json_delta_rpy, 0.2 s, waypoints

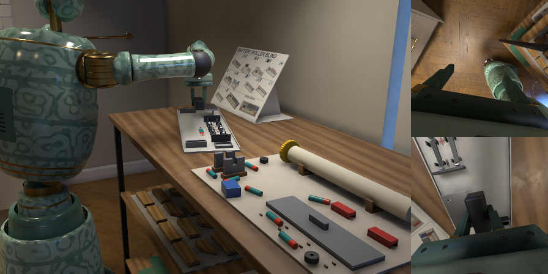R 601 -245 67, 0 0 -100, -68 73 0, 36. L 361 381 128, 0 0 -100, 0 -100 0, 110. Base. Camera -755 -1254 442, 78 56 -30, 58 -81 -1

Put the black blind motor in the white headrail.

{"right": {"position": {"x": 1.8, "y": -6.2, "z": -4.6}, "rotation": {"roll": -0.2, "pitch": -0.4, "yaw": -1.5}, "grip": 0.22}, "left": {"position": {"x": -0.2, "y": 0.2, "z": -0.1}}, "base": {"forward": 0.0, "left": 0.2, "turn_left": 0.0}}
